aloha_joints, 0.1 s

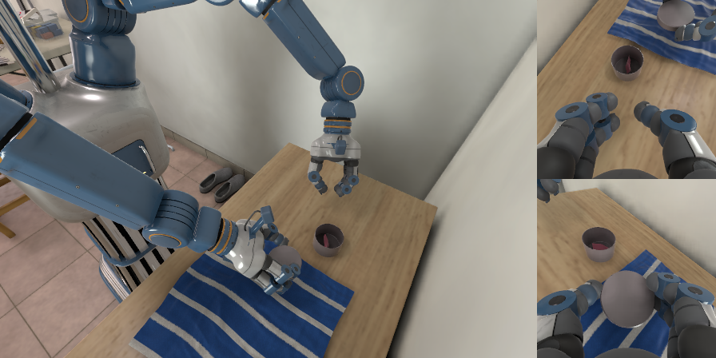R joints -6 75 5 80 148 17 -109, 651 86 69, 60 53 -60, 73 -66 15, 54, tips 0 -39 116, 15 31 116, -15 43 118. L joints 13 63 -23 64 53 50 -23, 632 289 89, 35 -49 -80, -81 -58 0, 17, tips 0 20 116, 15 -19 117, -15 -19 117. Torso joints 255. Camera 785 -110 538, -45 52 -73, 76 65 0
[0.227, 1.108, -0.408, 1.126, 0.924, 0.879, -0.402, 0.15, 0.000, 0.020, 0.116, 0.015, -0.019, 0.117, -0.015, -0.019, 0.117, -0.106, 1.307, 0.081, 1.390, 2.577, 0.297, -1.908, 0.47, 0.000, -0.039, 0.116, 0.015, 0.031, 0.116, -0.015, 0.043, 0.118, 0.255]

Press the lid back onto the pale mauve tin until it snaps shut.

[0.315, 1.095, -0.349, 1.139, 0.968, 0.918, -0.513, 0.15, 0.000, 0.021, 0.116, 0.015, -0.020, 0.117, -0.015, -0.019, 0.118, -0.348, 1.321, -0.120, 1.409, 2.742, 0.353, -1.777, 0.33, 0.000, -0.032, 0.115, 0.015, 0.031, 0.116, -0.013, 0.032, 0.116, 0.255]
